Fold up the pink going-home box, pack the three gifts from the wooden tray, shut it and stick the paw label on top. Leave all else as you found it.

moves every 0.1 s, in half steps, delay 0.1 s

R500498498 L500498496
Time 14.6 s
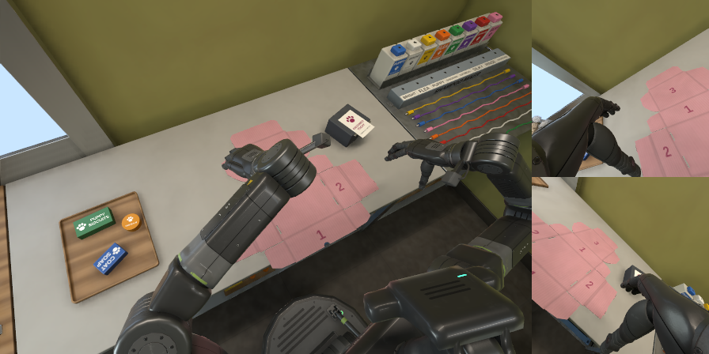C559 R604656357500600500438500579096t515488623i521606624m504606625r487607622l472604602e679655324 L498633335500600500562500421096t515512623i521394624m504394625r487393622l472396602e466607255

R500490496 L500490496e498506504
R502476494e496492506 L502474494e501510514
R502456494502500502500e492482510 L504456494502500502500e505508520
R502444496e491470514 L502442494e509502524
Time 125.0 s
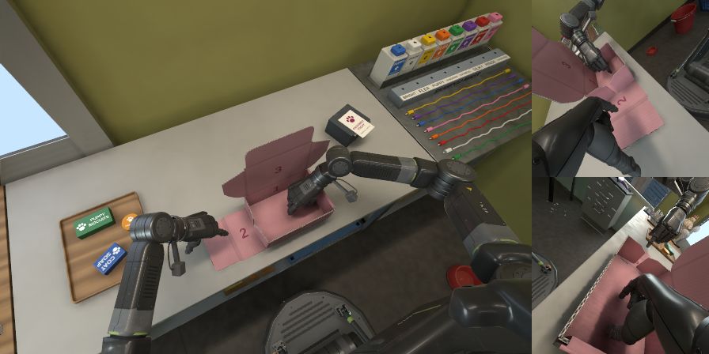C559 R535703347500600500412499453033t515514624i515580626m506544575r490540566l478539560e631654349 L463691312494600497413493452071t515512623i515394624m506457575r490459566l479461560e446646230

L424508447494502510500
Ri499507499 L444512460494502506500
Rt500501500i500503499 L471508481
Rt500506499i501495500m500500498l501500499
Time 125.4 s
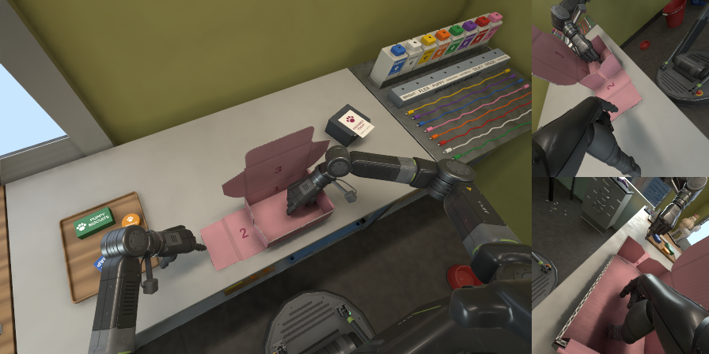C559 R535703346500600500412500453037t515513625i514585625m506544575r490540566l478539560e631654349 L449692302488599494413487453071t515512623i515394624m506457575r490459566l479461560e445644222

Rt500512499i501487500m500500497r500500497l501500497
Rt501519497i502480499m500500497 L504498502
Ri502481498m500500497r500500497l501500497
Rt501509499i502486499m500500497r500500497l501500498
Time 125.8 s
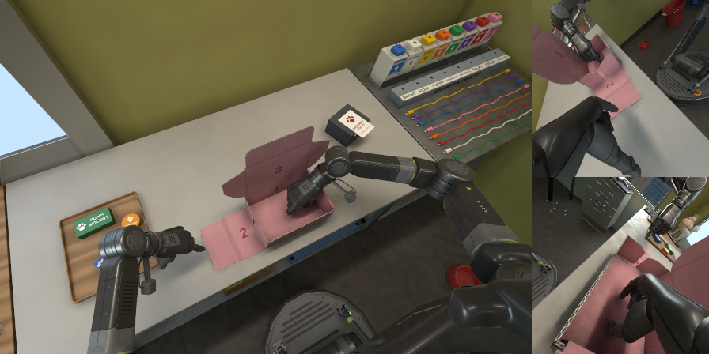C559 R534703346500600500412500453021t516524623i515577625m506544572r490540563l479539557e631654349 L449692302488599493413487453071t515512623i515394624m506457575r490459566l479461560e445644222

R510512502t499488502i500503501m500500503r500500502l500500502 L502498502
Rt499484502i500509501r500501503l500500502 L504498502
Rt499485501i500510501
Rt499486501i500510501r500500502l500500502
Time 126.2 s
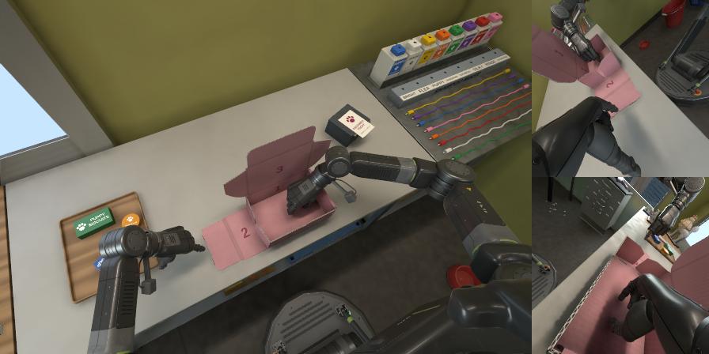C559 R535703346499600500412499453022t516522624i515575625m506543574r490540564l479539558e631654349 L449692302488599493413486453071t515512623i515394624m506457575r490459566l479461560e445644222

Rt499487501i500510501
Rt499490500
Rt499492500i499510500
Ri499510500 L502502500
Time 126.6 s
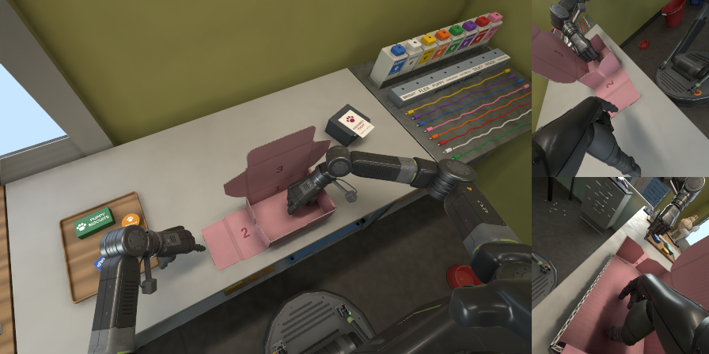C559 R535703347499600500412499453036t515509624i515578625m506544574r490540566l479539560e631654349 L449692302488599493413486453071t515512623i515394624m506457575r490459566l479461560e445644222

Rt500503500i499511500 L504518500
L506536500500500502500
Rt501505500 L506544500
Rt501505500i500511500 L504540500
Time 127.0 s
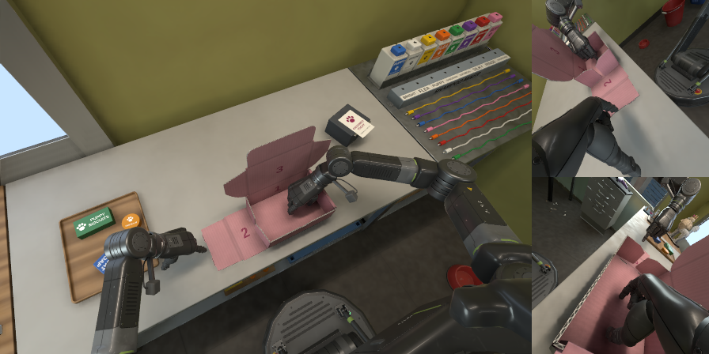C559 R535703347499600500412499453038t514509624i515579625m506544574r490540566l479539560e632654349 L450697302487599493413486453071t515512623i515394624m506457575r490459566l479461560e445645222

Rt501506500 L502530500
Rt501506501 L504524502
L510512506
Rt501506500 L516504507
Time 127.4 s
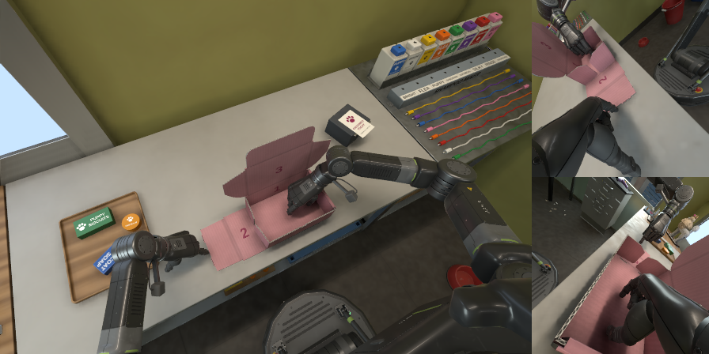C559 R535703347500600500412500453039t515511624i515585625m506544574r490540566l479539560e632654349 L451703303487599493413486453071t515512623i515394624m506457575r490459566l479461560e445647222

Rt501507500i499502500 L516498507
Ri499501500 L512494506500502500500
Rt501507500i499500500 L508490506502502498500i500494498
Ri500498501 L506488504504500492500i500492497
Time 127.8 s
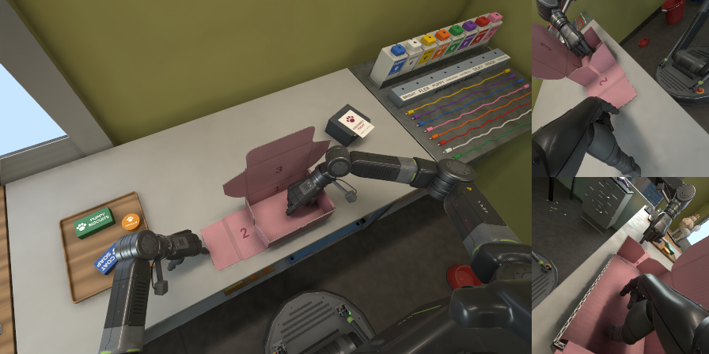C559 R535703347500600500412500453038t515512625i515586625m506544574r490540566l479539560e631654349 L452702303488599494413486453068t515512623i515400626m506457575r490459566l479461560e446648223

L506484504507500484500i500490497
Ri500497500 L506482502513500475500i500488496
Ri500497500 L508480504517500469500i500487495e499502486
Ri500496500 L508482504519500465500i500484494
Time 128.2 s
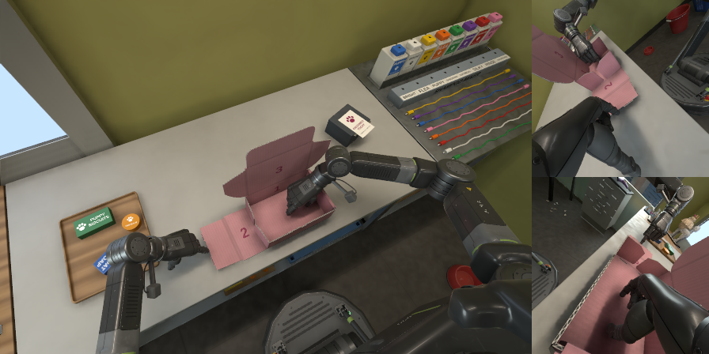C559 R535703346500600500412500453035t515514625i515585626m506544574r490540566l479539560e631654349 L452700304499600500412499452067t515512623i515402626m506457575r490459566l479461560e446648222

Ri500495500 L512484508519502463500i500483494
Rt501504499 L516486509521502463500i500484494
Ri501497500 L522486511519500465500i500487494
L522488511517500469500i500495497
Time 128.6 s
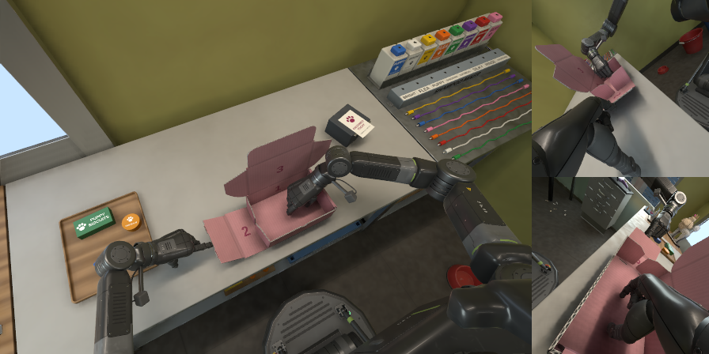C559 R535703346500600500412500453033t515515624i514582625m506544574r490540566l479539560e631654349 L455697305523597513415526455075t515512623i515388621m506457575r490459566l479461560e446650220

Rt501502500i501496500 L531492515513500475500i500498499
Rt500501500 L537494519509500480500i500499499
Ri501496500 L527496513i500499500
Rt500500501i501495500 L514496505502500496500i500499500
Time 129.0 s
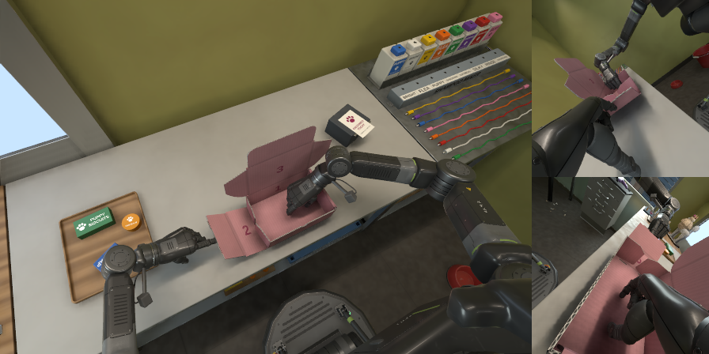C559 R535703346500600500412499453032t516516624i515582625m506544574r490540566l479539560e631654349 L462696309538590520420543457074t515512623i515390622m506457575r490459566l479461560e448654220

L504498502i500499500
hold
Rt499499500 Li500501500
hold
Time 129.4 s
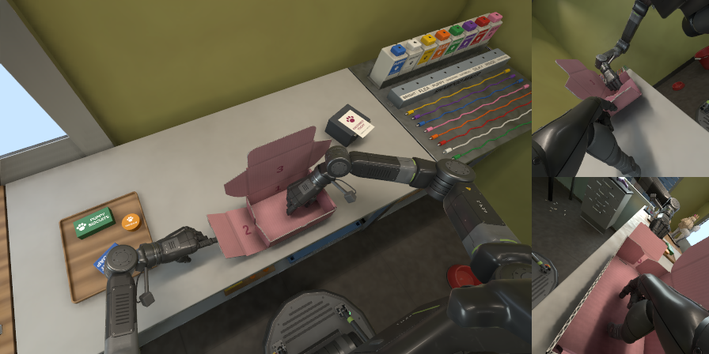C559 R535703346500600500412500453032t516515625i515581625m506544574r490540566l479539560e631654349 L462696309538590521421544457073t515512623i515392622m506457575r490459566l479461560e448655221

Rt499499500 L514490507502500496500t500495501i500507502
Rt499499500 L535476521506500490500t500489501i500512503
Rt499498500 L555462530509500484500t500489501i500516502e502504510
L561452534511500480500t500488500i500515501
Ri500496500 L563450532511500480500t500488500i500511500
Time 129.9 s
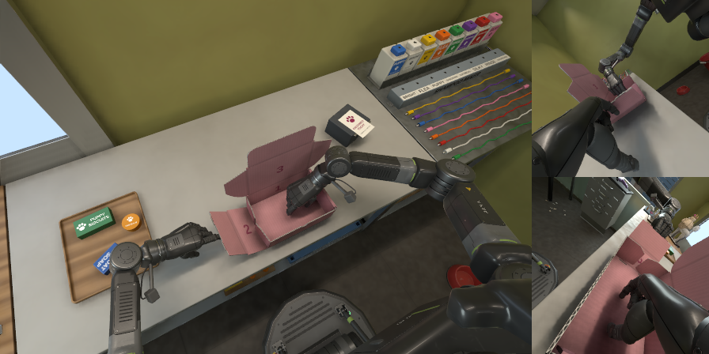C559 R535703346500600500412500453032t516515624i515580625m506544574r490540566l479539560e631654349 L468692312544587524424550459056t515502624i515405626m506457575r490459566l479461560e448656222

Rt498497500 L565452534511500478500t500488500i500511500
L569458535511500478500t500487500i500511500
L571466537513500475500t500489500i500505500
Ri501496500 L575476537513500477500t500501500i500501500e515530523
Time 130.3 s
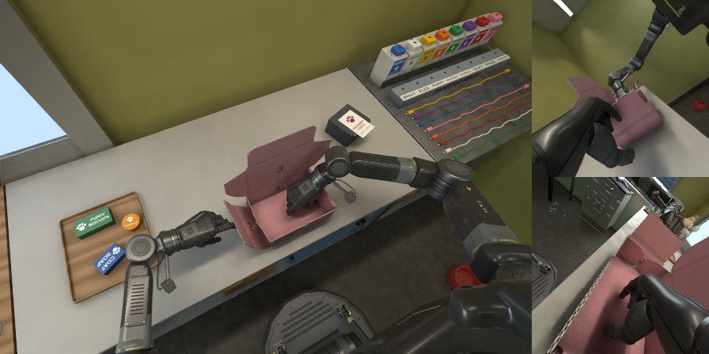C559 R535703346500600500412500453033t515514624i515580625m506544574r490540566l479539560e631654349 L480683319556577530432563463033t515488625i515423626m506457575r490459566l479461560e450659224

L573488537511500480500t500494499i500509498m500500498r500500499l500500499e517530525
Rt498497500 L569502535507500486500t501485497i502518496m500500497r500500497l501500497
L563516534t501478496i502521495m500500497
Rt498496500 L549526526500500502500t500502501i499491502m500500502r500500501l500500501
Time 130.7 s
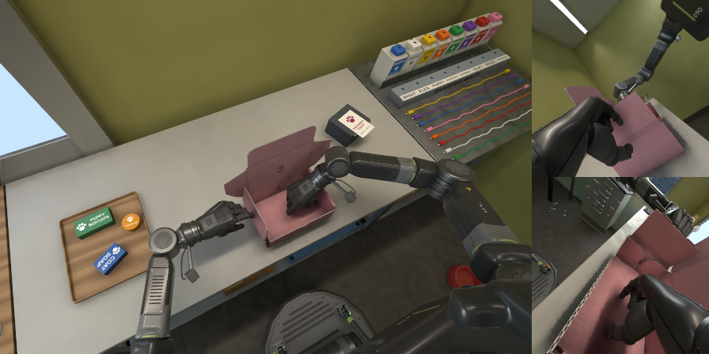C559 R535703346500600500412500453033t515514624i515580625m506544574r490540566l479539560e631654349 L495680327566566535441575469017t516478624i516435624m506457573r490459565l479461559e453665229

L535528517494500510500t499510502i497480504m500500502l500500502
L520524509494498512500i497475504m500500502
Ri501500501 L514512507496498508500i497478502r500500501
Rt499501501i501502501 L508506504498500504500i498486501
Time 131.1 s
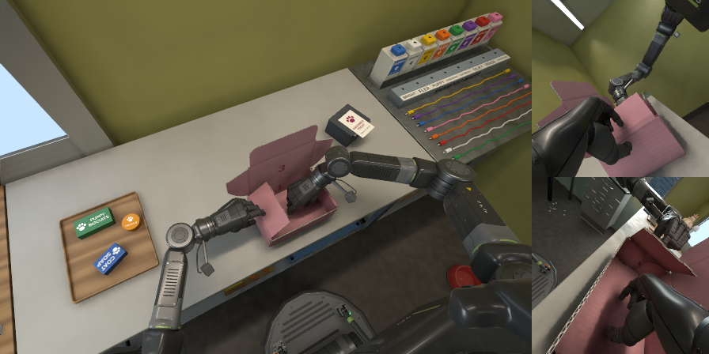C559 R535703346500600500412500453035t515510624i515576625m506544574r490540566l479539560e631654349 L501684330563570534439572467021t515479624i515428625m506457574r490460565l479461559e455667233

Rt499502501i501503501
Li500499500
Rt499502500i501504500 Li501502500
Ri501504500 Li501505500
Ri501505500 Li501507500
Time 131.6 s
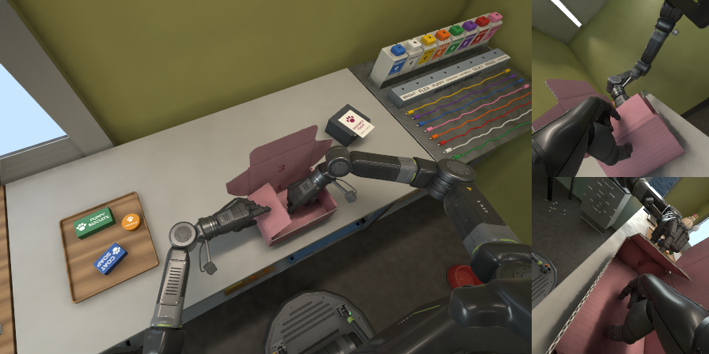C559 R535703347500600500412500453034t515512625i515577625m506544574r490540566l479539560e631654349 L502685331562571534438571467029t515480624i514415626m506457574r490460566l479461560e455667233

Rt499502500 Li501509500
Rt498502500 Li502510500
Ri500504501 Li502510499
Li501509499
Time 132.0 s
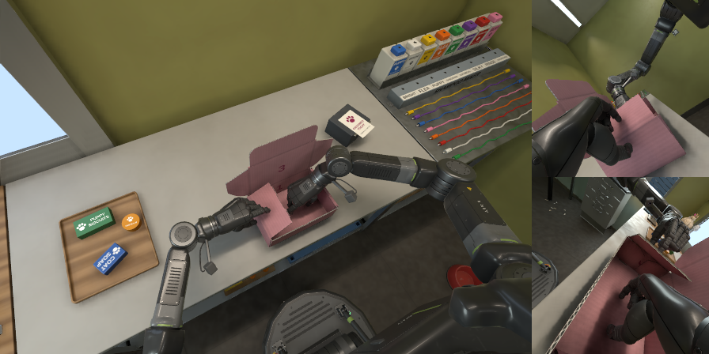C559 R535703347500600500412500453034t515512625i516579625m506544574r490540566l479539560e631654349 L502685331562571534438571467026t515480624i515421626m506457574r490460566l479461560e455667233

Ri500505501 Li501508499
Rt499502499i500505500
L506504504492500512500i501506499
Rt499502499i500505500 L516508509487500527500
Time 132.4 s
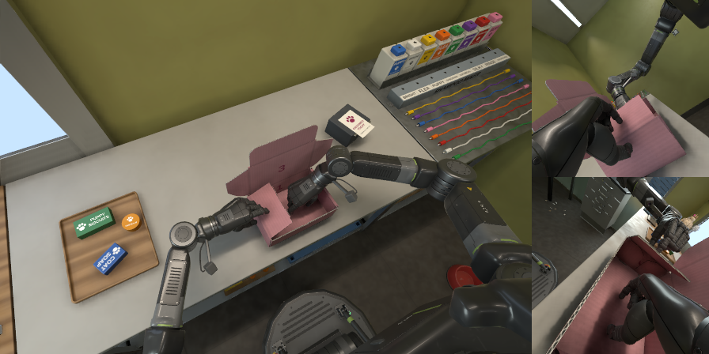C559 R535703347500600500412500453034t515513624i515579625m506544574r490540566l479539560e631654349 L502685331562571534438571467024t515480624i515426625m506457574r490460566l479461560e455667233

Rt499503500i500506500 L518510511481500535500i500505500
L516512509481500537500e481450529
L512512506481500537500
L510514506481500537500i499500500
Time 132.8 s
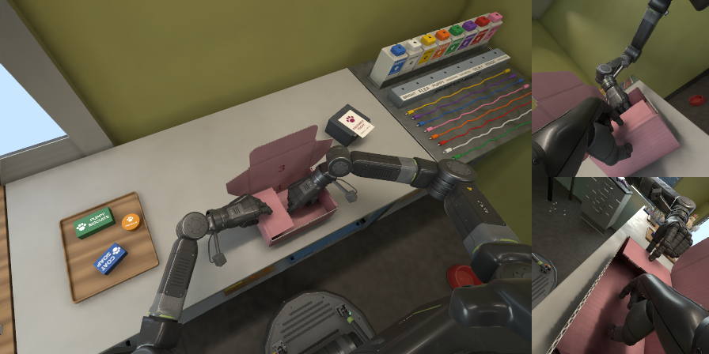C559 R535703347500600500412500453034t514513624i515580625m506544574r490540566l479539560e631654349 L505688332545586524424551460022t515480624i516430625m506457574r490460566l479461560e452661238

L510518506479500537500i499499500
Rt500502500 L510518506479500537500i500498500
Ri500506501 L510520504481500537500i500497500
L508522504481500537500
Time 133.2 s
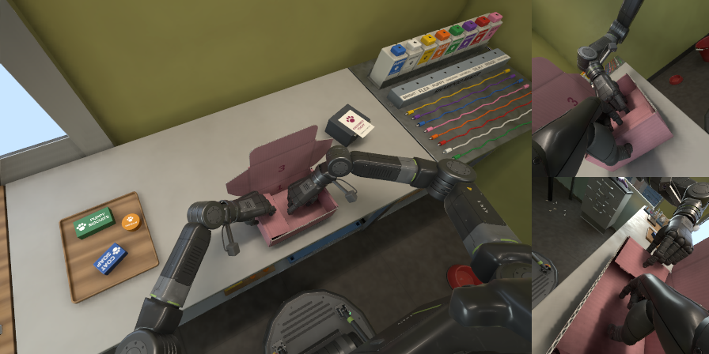C559 R535703347500600500412500453033t514513624i515580625m506544574r490540566l479539560e631654349 L506691333522597512415525454023t515481624i515429625m506457574r490460566l479461560e451652245

L508524504481500539500i500498501
Rt500502501i499507501 L506524504481500539500
L506522502481500537500
L504518502479500537500e520466553
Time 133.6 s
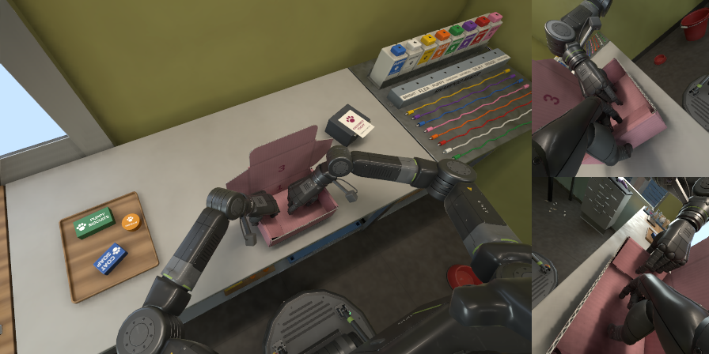C559 R535703347499600500412499453033t514514624i515580626m506544574r490540566l479539560e631654349 L506696333497600499412497453025t515481624i515425626m506457574r490460566l479461560e453646254

L502514500479500537500
Rt501501500i500507500 L500512500481500537500
L498508500487500525500i500502499
Ri500507499 L498502500494500512500
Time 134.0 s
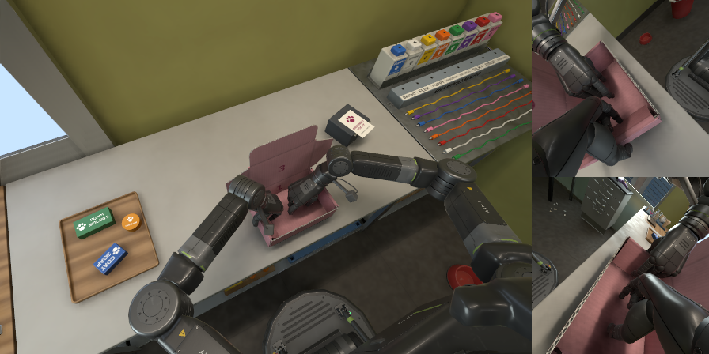C559 R536703347500600500412500453032t515514625i515580626m506544574r490540566l479539560e631654349 L506698333473595486416470455025t515481624i515425626m506457574r490460566l479461560e457640264

hold
Rt501500499 Li500501500
Lt500495500i500505500l500500499
Ri499502500 L500500498t500488498i501512498m500500498r500500498l500499498
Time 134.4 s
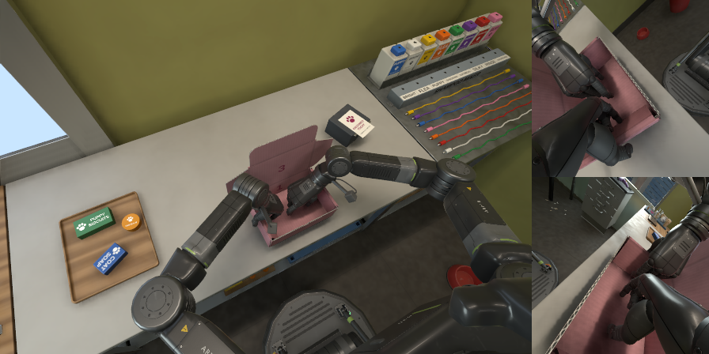C559 R535703347500600500412500453036t515513624i515584625m506544574r490540566l479539560e631654349 L505698333471594485417467455025t515481624i515425625m506457574r490460566l479461560e458639266

Ri499501500 L498504496t501478495i502522495m500500497r500500497l501500497
Ri499500500 L498506496t502471491i504529491m500500497l501500497
L498504496i503523492m500500497r500500497l501500498
Rt502502501i500499501 Lt503473491i504525491m500500497r500500497l500500498
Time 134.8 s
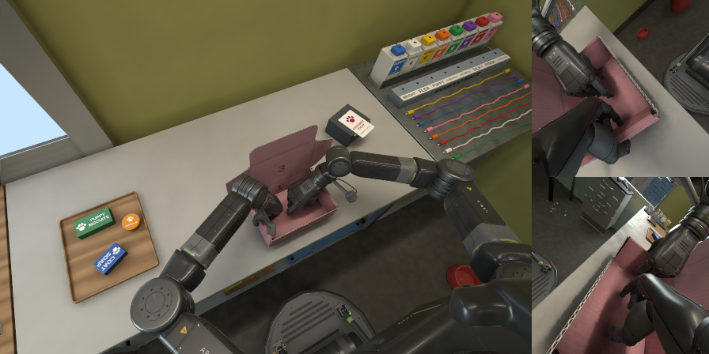C559 R535703347500600500412500453036t514512624i515584625m506544574r490540566l479539560e631654349 L505699333471595485417468455013t515473623i516434624m506457571r490460563l479461556e458640266

L498504496t503473491i504524491m500500497l500500498
Rt502503501i500498501 Lt503474491i504522491m500500497r500500497l500500498
L502502498t503474490i502519492m500500497l500499498
Ri500498500 L504502498t502474490i500515494m500500497r500499497l500499498
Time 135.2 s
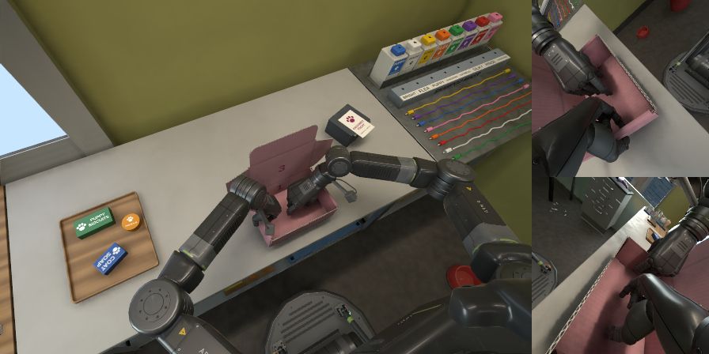C559 R535703347500600500412500453036t514512625i515582626m506544574r490540566l479539560e631654349 L504699332471594485417467455001t516467622i520446621m506457567r491460560l479461554e458640265

Rt502504500 L504500498t503474490l500499498
Lt504473489m500499498
Ri500497500 L502500500r499499498l500499499
Rt502505500 Lm500499499
Rt503505500 L502500500m500499499r499499498l500499499
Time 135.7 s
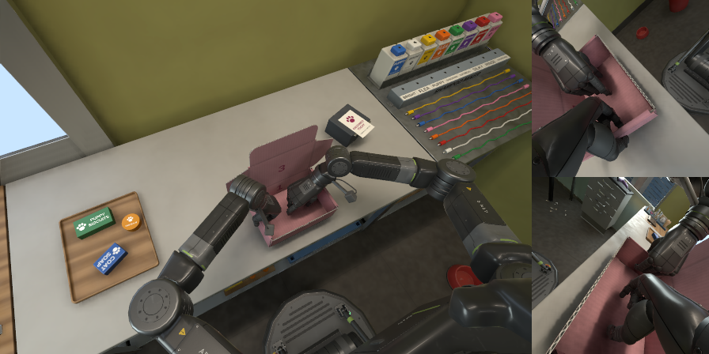C559 R535703347500600500412500453036t514512625i515582626m506544574r490540566l479539560e631654349 L503699332471594484417467456000t515466622i518447622m506456563r490458557l478459551e458640265

Ri501496500 L502502498r500499499
Ri501495500
L502502500
Rt503506500i500494500
hold
Lt505478491i502512495
Ri500493499 L500502498t502490497i500505498
Lt500501500i499500500
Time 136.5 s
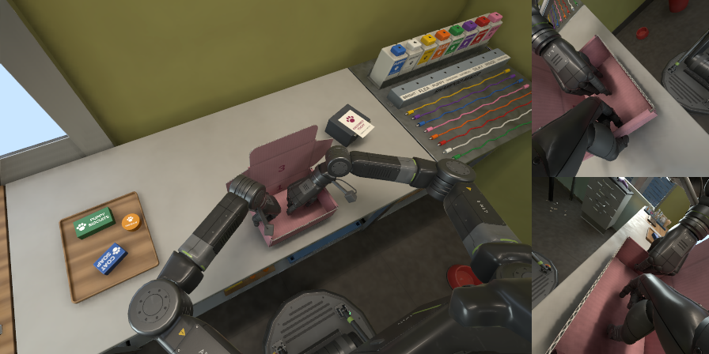C559 R535703347500600500412500453035t515513625i515582626m506544574r490540566l479539560e631654349 L503699332471594485417467455000t515465622i518446622m506455563r490457556l478458551e457640265

Rt502505499i501493499 L498488496506500492500i499499500
L496468498509500482500t500501500i500499500
Ri500497500 L494456496515500471500t500501500i500498500
Rt500503500 L492456494517500469500t500504500i500497500
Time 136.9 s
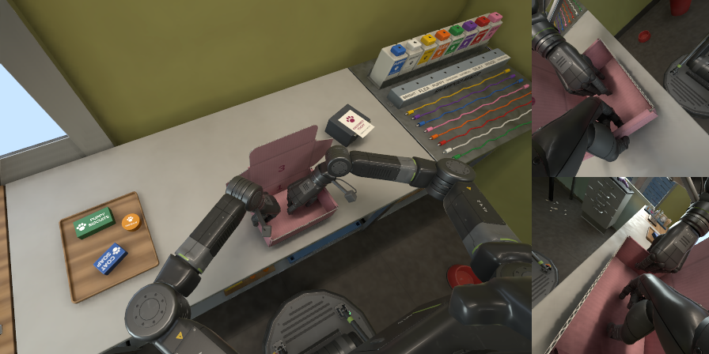C559 R535703347500600500412500453031t516515624i515578625m506544574r490540566l479539560e631654349 L503697332476596487415473455004t515468623i517444623m506455563r490457556l478458551e456640262

Ri500498501 L490476490517500469500i500496500
L488492492515500471500i500498500
Ri501500501 L490512494509500480500t500502500i500499500m500500501r500500501l500500501
L492524496e495512482
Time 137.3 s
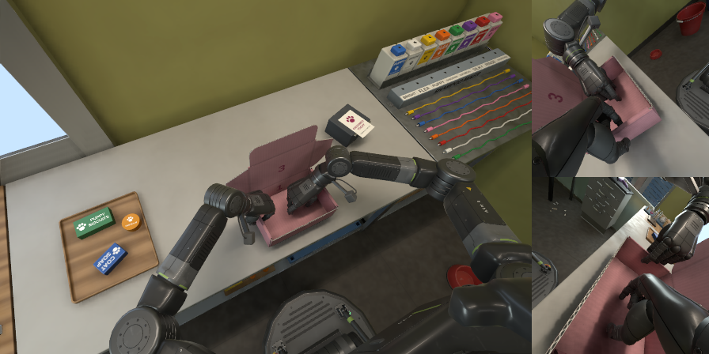C559 R535703347500600500412500453031t516515624i515577625m506544574r490540566l479539560e631654349 L502691331496600498412495453009t515472623i517439623m506455563r490457556l478458551e451643252

Rt500502501i501501501 L496532496
Ri501502501 L498530498
Rt499501500 L496530496
Rt499499500 L494530496m500501504
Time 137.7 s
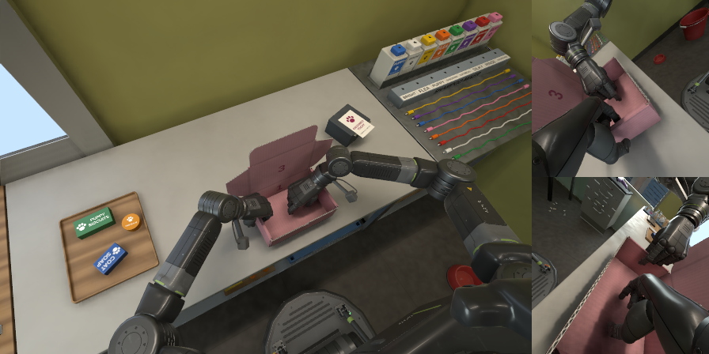C559 R535703347499600500412499453030t516516625i515578626m506544574r490540566l479539560e631654349 L502694331500600501412501453011t515473623i517439623m506454561r490457557l478458552e451645250

Ri501502500 Lm500502504
Rt500498500 Lm500502505
Ri500502500
Rt500497500i500502500 Lm500501505
Rt500497500 Lm500501506
R502512500t500496500 L494524494
R500508498i500503500 L498514498
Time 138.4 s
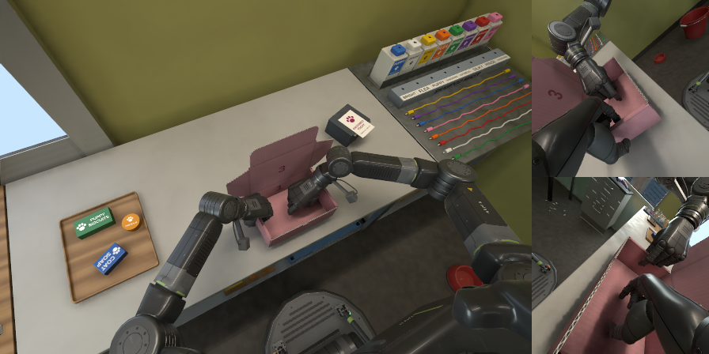C559 R535703346499600500412500453031t515516624i515579625m506544574r490540566l479539560e631654349 L502695331500600502412501453010t515473623i517439623m506455560r490457557l478458552e451645250

R494506494t500496500 L494508496m500501507
R479504487t500496500 L480508489m500501507
R459504476i500505500e462498503 L457510478m500500507
R435504462e438500502 L431512463
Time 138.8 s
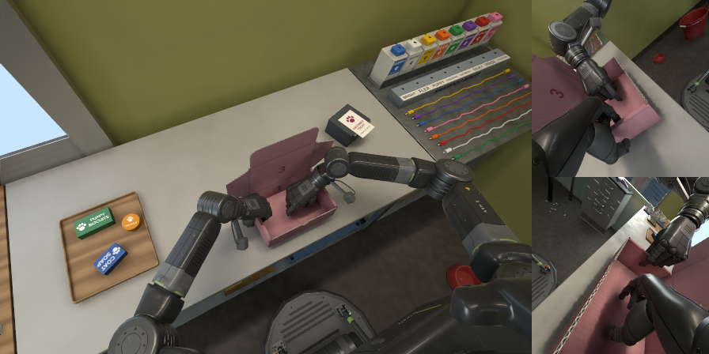C559 R533703345500600500412500453034t515511624i515578625m506544574r490540566l479539560e630654349 L500694331500600501412500453011t515473623i517438623m507456564r490457557l478458552e451645250

R416506455i500506500e422502499 L412514451
R410506449i500507501e414506495 L404514448
R408506449t501502501e412504491 L404514448i501504499m499501503
R410506451t500502501 L406514450i501505499
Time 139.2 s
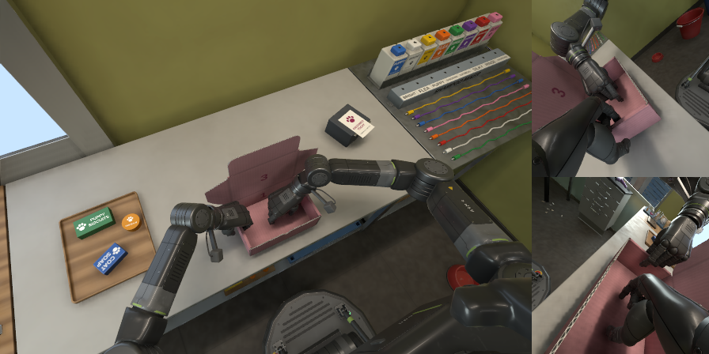C559 R518703337500600500412500453036t515511624i515579625m506544574r490540566l479539560e617654349 L485694323500600502412501453012t515473623i517436623m507455566r490457557l478458552e447644240

R410506451t500502500i499507500 L408514449i501506499m499500502
R410506451t500502500i499507500 L406514450m500500501
R420506457t500503500 L416514453
R447506470 L441514466i500506498m500501501e497492474
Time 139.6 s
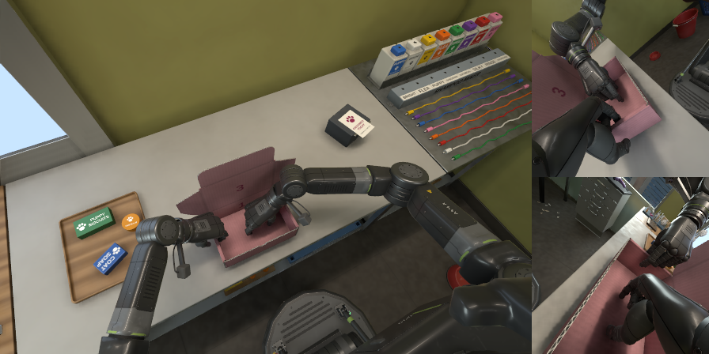C559 R501703328500600499412500453035t515512625i515580625m506544574r490540566l479539560e599654345 L468694314500600502412501453011t515473623i518438624m506455565r490457557l478458552e445642229

R469506481 L465512477m500501501
R477506487 L475512483
R480506489t500501499 L477512485m501500501
L484512489
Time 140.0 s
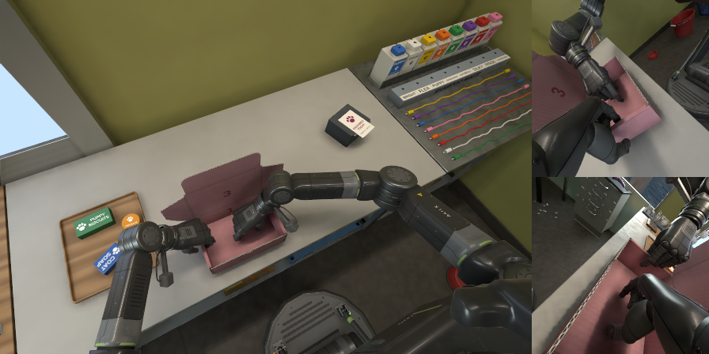C559 R494703324500600500412500453035t515513625i515582625m506544574r490540566l479539560e591654342 L461694310500600501412501453010t515473623i517439623m506456564r490457557l478458552e444641225

Ri500503500
Rt500499500
R502506500i500502500
Ri500501500 Lt500503500i500501499m500501504r500501501l500501501
L498502494498504500500t500509501i499489502m499500507r500500503l501502503
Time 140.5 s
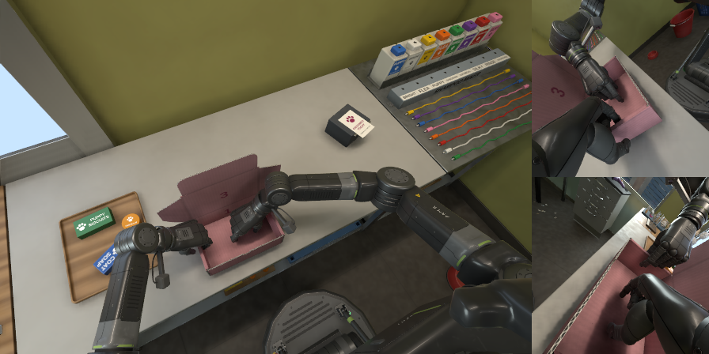C559 R492703323500600500412500453034t515515624i515583625m506544574r490540566l479539560e590654341 L460694309500600501412501453010t515473623i517440623m507456563r490457557l478458552e444641225

R502506500t500498501i499500500 L498494494498506500500t500515501i498478502m499501508r500502505l501502505
L502484496498506500500t500518501i498471502m499500513r500501504
Ri499500500 L506474500t500519501i499476501m500499511l500500503
Rt499499500 L508448502t500519500i500481500r500500502l500500502
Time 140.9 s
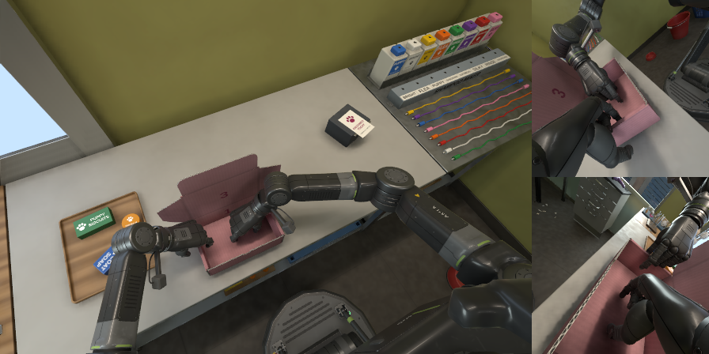C559 R492703323500600500412500453034t515513625i515581625m506544574r490540566l479539560e589654341 L459692308500600501410501456039t515490624i515414625m506457574r490459562l478461556e444640225

Ri500500501 L504422502t500516499i500488499m500500499r500500502
L490422494500490500500t500513498i500490498m500501497r500500502l500500502
R504504502 L473444483498476500500m500501497r500500502
R504478502 L455472472498464500500l501500501
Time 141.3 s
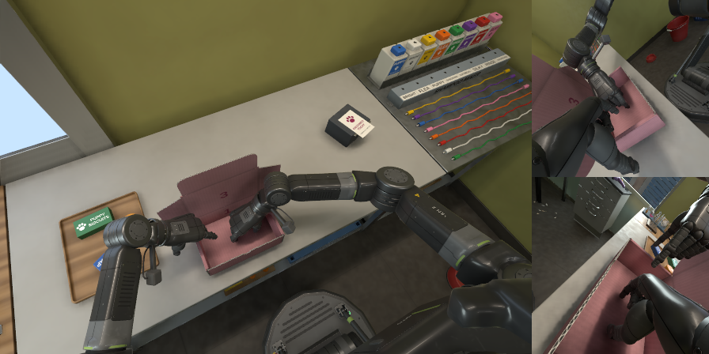C559 R492703323500600500412500453035t515513625i515582626m506544574r490540566l479539560e590654341 L459681309500600501411500454066t515508624i515398625m506456576r490459564l478461558e443637224

R504442500 L445484468500460500500m500500499r500501501
R502408500t501500500i501499499e495448516 L443490470500460500500e500482444
R504398498e495442516 L443490474500458500500
R512402504e501446516 L445492484500458502500
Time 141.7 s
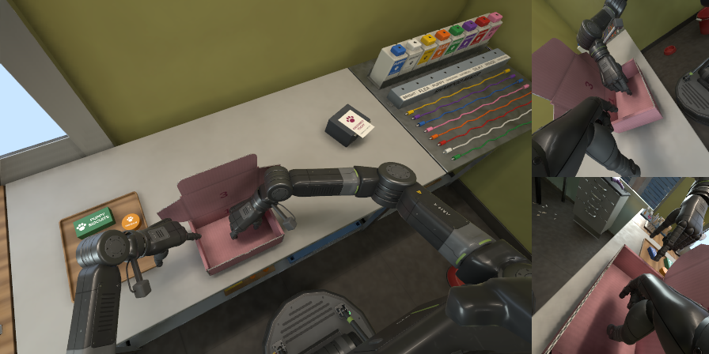C559 R492694323500600500412500453035t515513624i515581626m506544574r490540566l479539560e590649343 L448677303500600500425500433072t515512623i515394624m506457574r490459566l479461559e443634214

R524410507t500501500 L444496494500458502500
R553432518500502500500 L444496506500460500500
R585456525 L444496514500460500500
R607476534500504500500 L447498524500458500500
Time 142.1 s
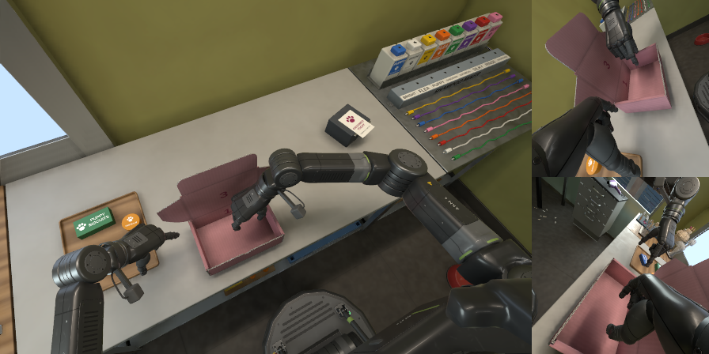C559 R496677325500600500412500453034t515513625i515581625m506544574r490540566l479539560e593641347 L437676301500600500447500415072t515512623i515394624m506457574r490459566l479461559e443632209

R613484534 L449498534500458502500
R613486534e605496518 L447498540500460502500
R611486534498502498500e605492512 L445500540500460502500
R611486536500504498500 L445500540502458502500
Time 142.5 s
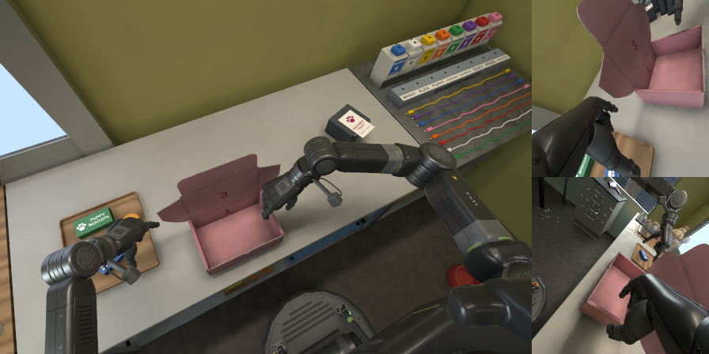C559 R517673332500600500411500455034t515513625i515581625m506544574r490540566l479539560e613641352 L426676307500600500473500404072t515512623i515394624m506457574r490459566l479461559e443632213

R611486534 L448500542502458502500
R613486534500502500500 L448498542500458502500
R613486534498502500500 L450498542500460500500e500494548
R613486536498504500500 L448498542500458500500
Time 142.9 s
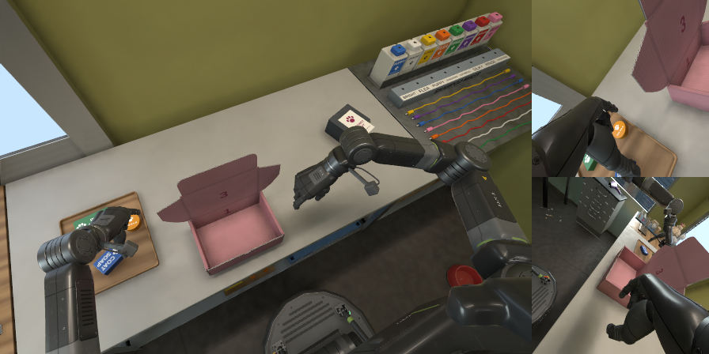C559 R539671339500600500410500457034t515513625i515581625m506544574r490540566l479539560e635640352 L415677315500600500501500400072t515512623i515394624m506457574r490459566l479461559e443633220

R609486534 L446498542500458502500
R579490523500502498500 L448500542500458502500
L448500542500460502500
Re504492500 L446502542500460502500
